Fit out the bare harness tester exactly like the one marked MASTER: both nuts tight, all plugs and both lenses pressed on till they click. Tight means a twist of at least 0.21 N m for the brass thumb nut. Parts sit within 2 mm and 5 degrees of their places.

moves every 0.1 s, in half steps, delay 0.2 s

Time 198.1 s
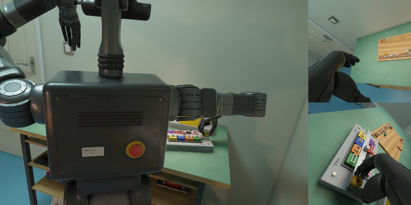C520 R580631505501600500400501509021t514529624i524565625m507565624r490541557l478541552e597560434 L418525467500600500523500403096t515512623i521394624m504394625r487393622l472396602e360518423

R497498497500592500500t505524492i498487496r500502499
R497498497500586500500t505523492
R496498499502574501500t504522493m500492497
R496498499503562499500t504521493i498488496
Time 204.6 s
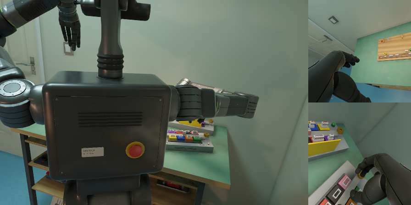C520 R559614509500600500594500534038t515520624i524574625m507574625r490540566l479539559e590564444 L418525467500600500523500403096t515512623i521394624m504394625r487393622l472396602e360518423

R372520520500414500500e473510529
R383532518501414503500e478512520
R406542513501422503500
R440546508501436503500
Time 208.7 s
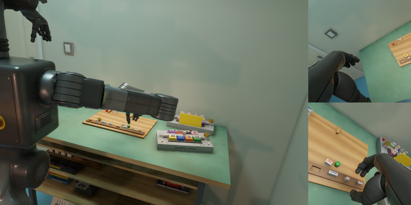C520 R476625517500600500550500586038t515520624i524574625m507574625r490540566l479539559e511570432 L363525507500600500486500401096t515512623i521394624m504394625r487393622l472396602e293518487

hold
hold
hold
R496498501500498500500
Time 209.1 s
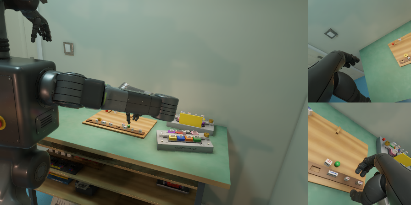C520 R476625517500600500550500586038t515520624i524574625m507574625r490540566l479539559e511570432 L363525508500600500486500401096t515512623i521394624m504394625r487393622l472396602e293518487

R477498511500488500500
R453498526500476500500
R426498542500458500500
R405500553500442500500
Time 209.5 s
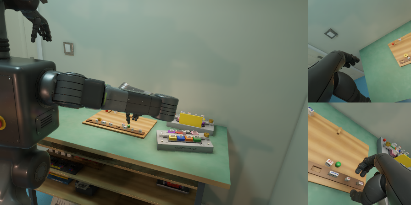C520 R474625518500600500548500588038t515520624i524574625m507574625r490540566l479539559e511570433 L363525507500600500486500401096t515512623i521394624m504394625r487393622l472396602e293518487

R394502560500430500500
R389504562502420501500e460504564
R387508562502414501500e455500567
R391510561502410501500
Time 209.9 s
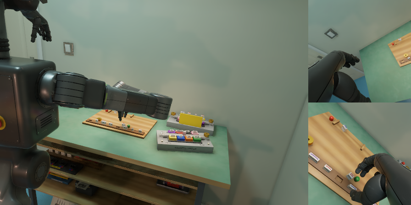C520 R457626528501600499513501599038t515520624i524574625m507574625r490540566l479539559e505573443 L363525507500600500486500401096t515512623i521394624m504394625r487393622l472396602e293518487

R400512556501410503500
R409514553501412503500
R423520545501414503500
R434524538502416501500
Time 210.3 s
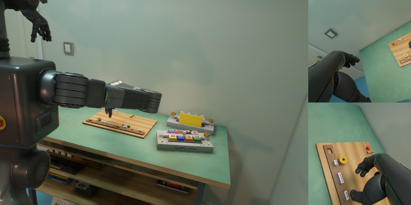C520 R436629540501600499455501589038t515520624i524574625m507574625r490540566l479539559e495573457 L363525508500600500486500401096t515512623i521394624m504394625r487393622l472396602e293518487

R451532525502426501500
R470538513502442501500
R488532504501464503500
R496516499502484501500
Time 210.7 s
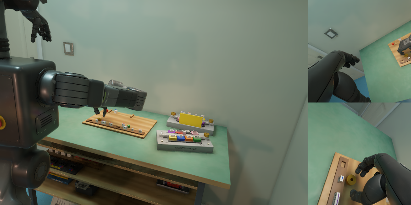C520 R423634548500600499414501551038t515520624i524574625m507574625r490540566l479539559e479577470 L363525508500600500486500401096t515512623i521394624m504394625r487393622l472396602e293518487

hold
hold
hold
hold
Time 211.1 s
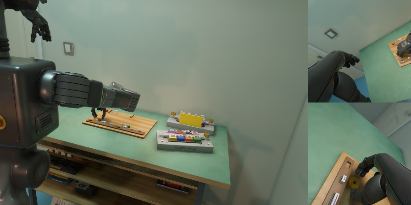C520 R421638549500600500407500537038t515520624i524574625m507574625r490540566l479539559e473580472 L363525508500600500486500401096t515512623i521394624m504394625r487393622l472396602e293518487

R501506498
R501514498500498500500
R501516498
R499512497t500502500i500498500m500497500
R499508497t500508500i500492500m500492500
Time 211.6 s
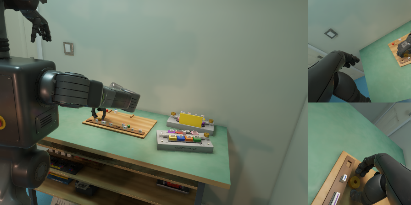C520 R421640549500600500407500537038t515520624i524574625m507574625r490540566l479539559e472580472 L363525508500600500486500401096t515512623i521394624m504394625r487393622l472396602e293518487

R499504497t500502500i500499500m500499500
Rt500508499i499497500m500497499r500500499l500500499
Rt500502500i500497500m500496500r500500501l501500500
R501498498t500503500m500495500
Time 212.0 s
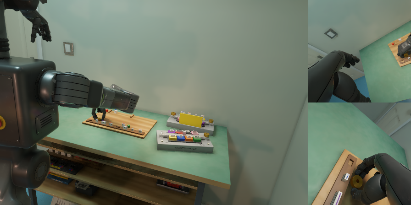C520 R421642549500600500407500536028t515525624i524569625m507568625r490540566l479539559e472581472 L363525508500600500486500401096t515512623i521394624m504394625r487393622l472396602e293518487

Rt500502500i500495500m500496500r500500501l500500501
Ri500499500m500499500
R503486497t501508498i499497499m500498499r500500497l500501498
R509462493502498501500t501513496i499495498m499495498
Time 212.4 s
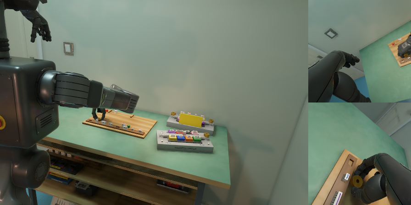C520 R421642549500600500407500536024t515527624i524567625m507566625r490540566l479539559e471581472 L363525508500600500486500401096t515512623i521394624m504394625r487393622l472396602e293518487

R531440484502494501500t501514496i499494498r500500497
R564434468500488500500t501513497i499492498m499493498r500500497l501500497e561468477
R594440455500486500500t501514496i499490497m500492497r500500497e575470463
R610452446500488500500t502516495i499489497m500492497r500500497e579476450
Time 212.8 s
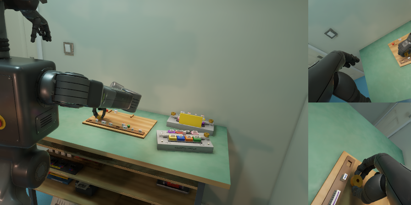C520 R423636548500600501406500535021t515530623i524567625m506565625r490540564l479540558e475579471 L363525508500600500486500401096t515512623i521394624m504394625r487393622l472396602e293518487

R618462442499488502500t502518495r500500497l500500498e575482444
R621470441497488501500l500500498e568484441
R621474441498488499500r500501497l500500498e561484441
R621478439500488500500l500501498e555484441
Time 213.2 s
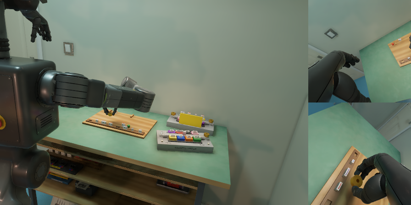C520 R444626538500600501404500526020t515530624i524566625m506564625r490540560l479540555e491574461 L363525507500600500486500401096t515512623i521394624m504394625r487393622l472396602e293518487

R624482438500488500500
R623484440498488499500r499501498
R623486442498490499500
R621488441498490499500r500501499l500501499
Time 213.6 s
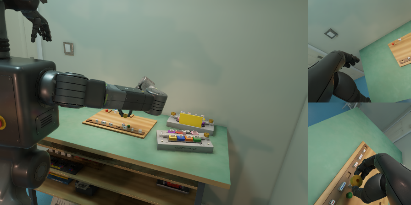C520 R468622526499600501402499518020t515530624i524566625m506564625r490541558l479541552e503571449 L363525507500600500486500401096t515512623i521394624m504394625r487393622l472396602e293518487

R623492440498488499500
R621494441500488500500r500502499e519484471
R618500442500488500500e513484481
R611506444501486498500e508488494
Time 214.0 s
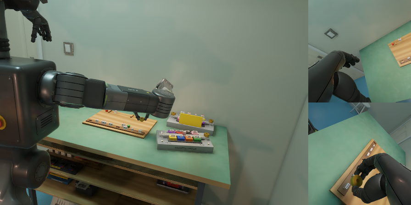C520 R493620514500600500401500511020t515530624i524566625m506564625r490542556l478541551e508569440 L363525507500600500486500401096t515512623i521394624m504394625r487393622l472396602e293518487

R587516457498486499500
R557528471498490499500
R526528486499494497500
R509516493499496497500
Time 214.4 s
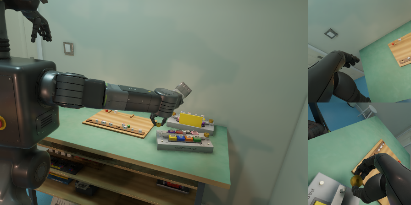C520 R515622503499600501400499502020t515530624i524566625m506564625r490543556l478542551e510567437 L364525507500600500486500401096t515512623i521394624m504394625r487393622l472396602e293518487

hold
hold
hold
hold
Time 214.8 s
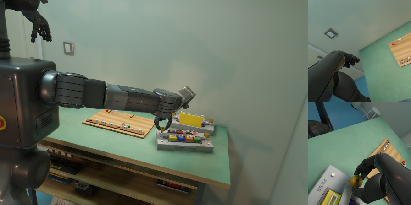C520 R519626502499600500400499499020t515530624i524566625m506564625r490543556l478542551e509568439 L363525508500600500486500401096t515512623i521394624m504394625r487393622l472396602e293518487

hold
R496496501
hold
hold
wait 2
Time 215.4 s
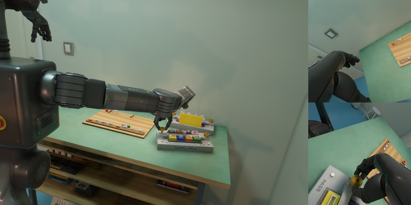C520 R518626502500600500400500499020t515530624i524566625m506564625r490543556l478542551e509568439 L363525507500600500486500401096t515512623i521394624m504394625r487393622l472396602e293518487

R498500499
R498504499
R498506499
R497508497
R497508497
R499508497
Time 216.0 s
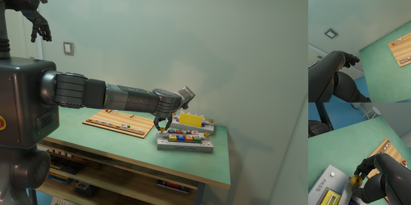C520 R519627502499600500400499499020t515530624i524566625m506564625r490543556l478542551e508568440 L363525507500600500486500401096t515512623i521394624m504394625r487393622l472396602e293518487

R498504499501502498500
R498500499501516498500
R499498497502536501500
R499498497502572501500
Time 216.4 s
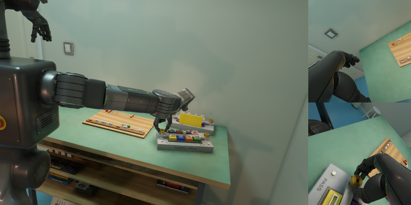C520 R518629502500600500400500499020t515530624i524566625m506564625r490543556l478542551e508569440 L363525507500600500486500401096t515512623i521394624m504394625r487393622l472396602e293518487

R499498496500602500500e543482386
R499498496500620500500i497489497
R498498495502620501500
R497496497504604501500
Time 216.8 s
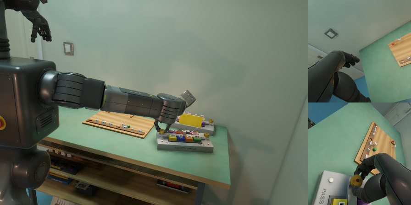C520 R519629502500600500409500542020t515530624i525566625m506564625r490543556l478542551e514568425 L363525507500600500486500401096t515512623i521394624m504394625r487393622l472396602e293518487

R497498497502584501500
R497498497500574500500
R497498497500570500500
R496498499502568501500
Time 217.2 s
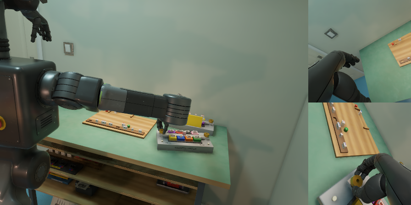C520 R519629501500600500459500591020t514530624i523566625m506564625r490543556l478542551e518560407 L363525507500600500486500401096t515512623i521394624m504394625r487393622l472396602e293518487

R496498499500566500500
R496498499500566500500
R496498499500568500500
R496498499500576500500
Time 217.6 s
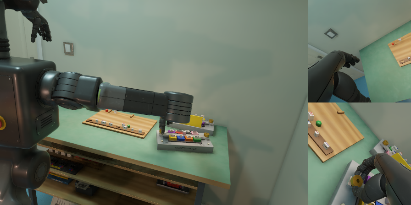C520 R518629501500600500504500600020t514530624i523566625m506564625r490543556l478542551e518557402 L363525507500600500486500401096t515512623i521394624m504394625r487393622l472396602e293518487

R496498499500582500500t505517494
R496498501501592498500e496526547
R496498501498608499500
R495498502498622499500
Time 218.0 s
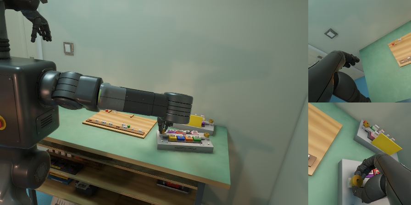C520 R518629501500600501552499585020t514530624i523566625m506564625r490543556l478542551e518559404 L363525507500600500486500401096t515512623i521394624m504394625r487393622l472396602e293518487

R495498502498628499500
R495498502498628499500
R497498503498628499500
R497498503498626499500e451538602
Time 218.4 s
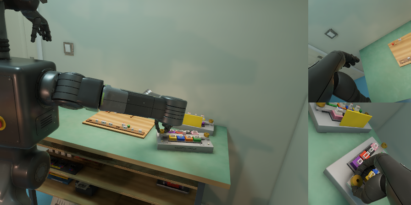C520 R518630501500600501597500524020t515530624i523566625m506564625r490543556l478542551e516567419 L363525507500600500486500401096t515512623i521394624m504394625r487393622l472396602e293518487

R495498502497618501500e457510593
R497498503497606501500t503514496i499492498m501495498e466474583
R497496501497582501500t501505499i500497499m500498499e477462564
R497496501498556499500t500499500i500501500m500501500e483470543
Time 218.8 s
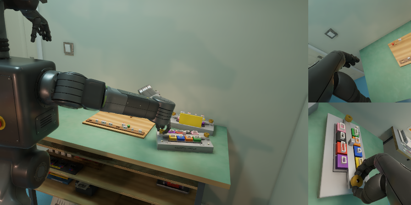C520 R518630501501600501583500444020t514530624i523566625m506564624r490543556l478542551e508574438 L363525507500600500486500401096t515512623i521394624m504394625r487393622l472396602e293518487

R497496501498530499500t500498500
R498496499499512502500t501498500i499502500m500501500
Rt501497500i500502500m500502500
Ri500502500
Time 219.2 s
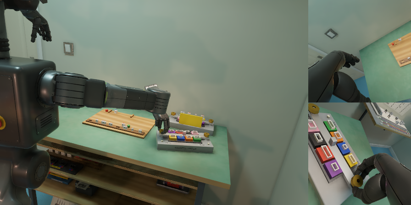C520 R518630502501600500552499415024t513528624i524568625m506566625r490543556l478542551e504569447 L363525507500600500486500401096t515512623i521394624m504394625r487393622l472396602e293518487

hold
Ri500499500
hold
R497498497
hold
R497498497
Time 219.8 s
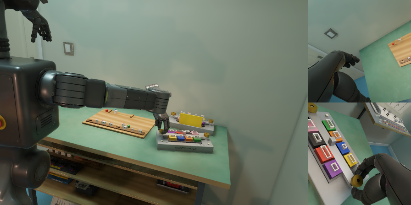C520 R517630502500600500551500414028t514526624i523569625m506568625r490543556l478542551e504569447 L363525508500600500486500401096t515512623i521394624m504394625r487393622l472396602e293518487

hold
hold
R499496497500486500500
R501494498500464500500
R501494498500430500500
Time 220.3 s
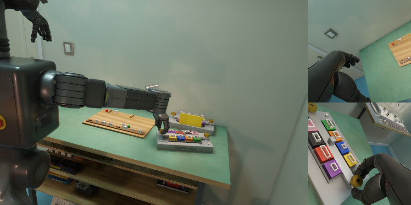C520 R517630501500600500552500414028t514526624i523569625m506568625r490543556l478542551e504569447 L363525507500600500486500401096t515512623i521394624m504394625r487393622l472396602e293518487

R501496498500400500500t500499500m500501500r500499502l500499501
R499498496501382498500l500500503e543474422
R498498495501378498500i500501500
R497496497500378500500r500500502l500500503
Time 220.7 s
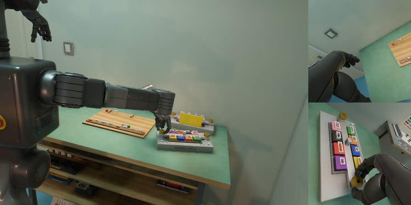C520 R518629501500600500588500452028t514525624i523569625m506569625r490543557l478541552e509567440 L363525508500600500486500401096t515512623i521394624m504394625r487393622l472396602e293518487

R497498497500378500500t501499500
R499496497500376500500r500497504l501498503
R499496497500380500500t501499501m501501500r500497504l501498503
R499496497502392501500r500498504l500499502
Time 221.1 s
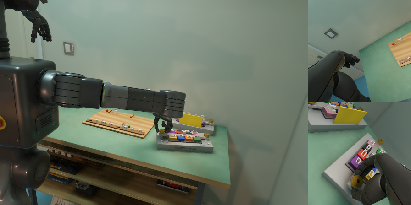C520 R518630501501600500594500534030t514524624i523570625m506569625r490542559l478541555e516562422 L363525507500600500486500401096t515512623i521394624m504394625r487393622l472396602e293518487

R498496499502406501500l500500502
R500496500501414503500r500500502
R500496500501424503500r500500502
R502496501502432501500l501500501
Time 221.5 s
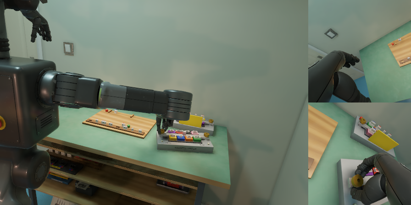C520 R517630501501600499547500588032t515523625i523570625m507570625r490539563l478540558e518557406 L363525507500600500486500401096t515512623i521394624m504394625r487393622l472396602e293518487

R502496501502436501500r500501501
R502496501500436500500r500501501
R499498502500436500500
R499498502500436500500
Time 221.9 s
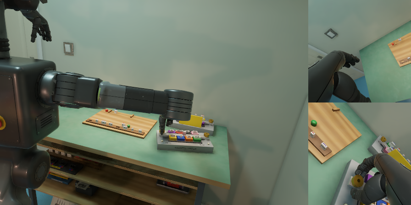C520 R518629500500600500502500600032t515523625i523570625m507570625r490540565l479540559e518555403 L363525507500600500486500401096t515512623i521394624m504394625r487393622l472396602e293518487

R498498499502434501500
R498496499502426501500e498508542
R498498499500412500500
R499494504501398498500
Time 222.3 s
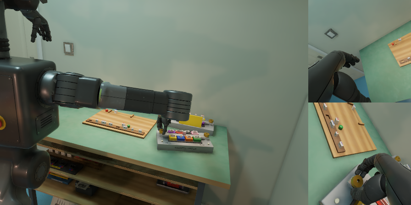C520 R518630501500600500459500591031t515524625i523570625m507570625r490540566l479540559e518557407 L363525507500600500486500401096t515512623i521394624m504394625r487393622l472396602e293518487

R497498501500388500500
R497498501500390500500t500505500i500496500m500497500
R496498501498414499500m500496500
R496498499498450499500i500496500m500496500
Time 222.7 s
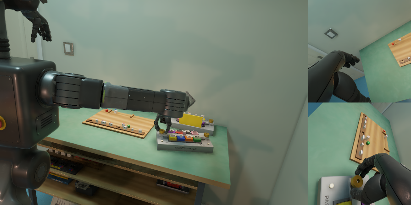C520 R518629501500600501410500543031t515524625i523570625m507570625r490540566l479540559e516561422 L363525507500600500486500401096t515512623i521394624m504394625r487393622l472396602e293518487

R497498497498494499500t500505499i500499500m499499500
R499498496499534497500t501512497i500496499m499497499r500500498l500500498
R499498496499576497500r500500497e529480419
R498498495500602500500t502514496i499494498m500495498l501500497
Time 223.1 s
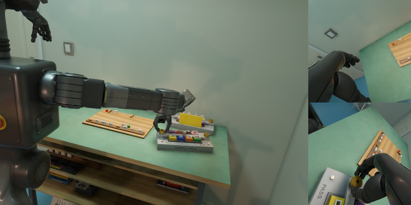C520 R518629501500600501402500519024t515527625i523566625m506566625r490540566l479540559e512564434 L363525508500600500486500401096t515512623i521394624m504394625r487393622l472396602e293518487

R496498494502612501500i499493498r500500497
R495498496502608501500m500495498r500500497l501500498
R494496498502592501500t504512497l500500498
R496496499502578501500r500500497l500500498
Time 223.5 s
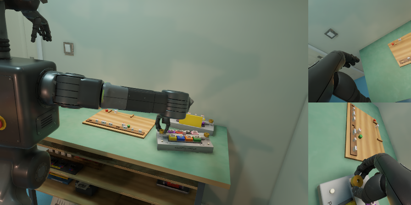C520 R518630501501600500434501575021t513530624i524566625m506566624r490540562l479540556e517560416 L364525507500600500486500401096t515512623i521394624m504394625r487393622l472396602e293518487

R496498499500568500500
R494498498500566500500t504511498m500495499r500501497l500501498
R494496498502564501500
R494496498502564501500t504510498m500496499l500501498
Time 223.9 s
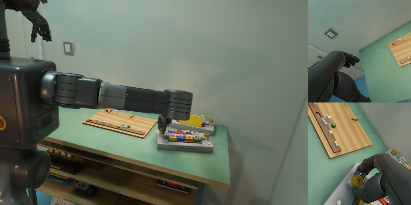C520 R518630501500600499482501598021t514529624i524566625m506566624r491540559l479540554e518556405 L363525507500600500486500401096t515512623i521394624m504394625r487393622l472396602e293518487

R494498498501564498500t504508498i499495499m500497499r499501498l500501498
R494498500501566498500t503505498i499496499m500498499
R496498501501574498500t503503499i499497499r499502500l500501500
R496498501502584501500t503502500m500499500r500501502l500499502
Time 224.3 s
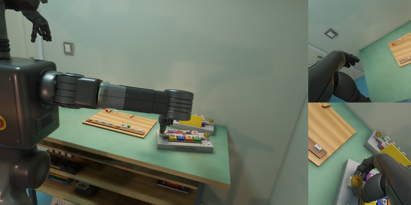C520 R518629501500600500525500597022t514530624i524567625m506566625r490541557l478541551e518555403 L363525507500600500486500401096t515512623i521394624m504394625r487393622l472396602e293518487

R496498501502596501500t503505499i499494499m500497499e497514552
R496498501500610500500t503510498i499492499m500495499
R497496503499620497500t502512497i499491498m500494498r500500499l501500499
R497498503499624497500t502511497i499492498m500495498e477524606
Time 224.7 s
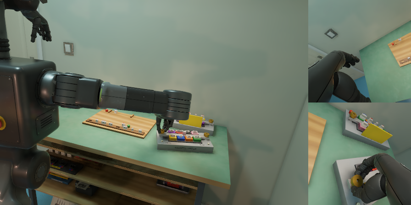C520 R518630501499600500575500566023t515529624i524567625m506566625r490542558l478541553e518557408 L363525507500600500486500401096t515512623i521394624m504394625r487393622l472396602e293518487

R497498501501624498500t502508498i499495499m500498499r500501498l500501498
R497496501501624498500t502506499i499497499m500499500l500501499
R497496501498622499500t502505499r499500500l500500501
R499498502498624499500t502504499i499498499m501500500r500499502
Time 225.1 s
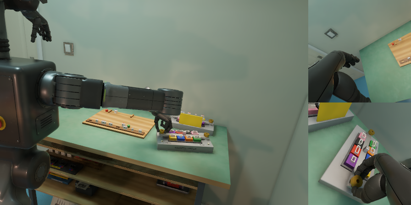C520 R518630501500600501599500489022t515529624i524566626m506565625r490543557l478541552e515562427 L363525507500600500486500401096t515512623i521394624m504394625r487393622l472396602e293519487

R498498499498612499500t501502500i500499500m500500499r500500501
R498496499499582497500t500501500i500500501m500500499r500501499l500500499e469510546
R499496497501548498500t500499500i500501500m499500500
R499496497501520498500t501499500i500501500m500501501r500500499
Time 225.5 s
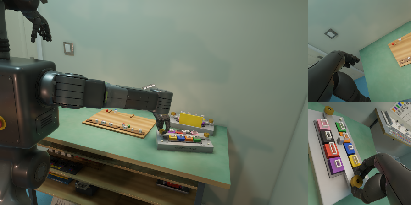C520 R518630501500600500563500422024t514528625i524567625m506566625r490542558l478541553e507568443 L363525508500600500486500401096t515512623i521394624m504394625r487393622l472396602e293518487

R499498497500506500500t501498499i500502499m500502500
Rt501498500i500503500m500503500
Rt501498500m500502500
hold
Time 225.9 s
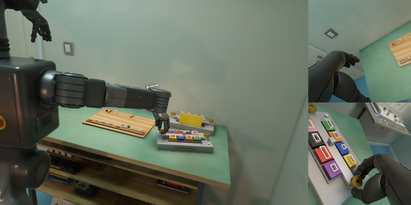C520 R518630501500600500551500414027t514525624i524568625m506568625r490543557l478541551e505568447 L363525507500600500486500401096t515512623i521394624m504394625r487393622l472396602e293518487

Rr500500502l500500501
Rl500499503
R498496499r500498506
Rm500501500r500499504l501498505
Rr500500504l501500503
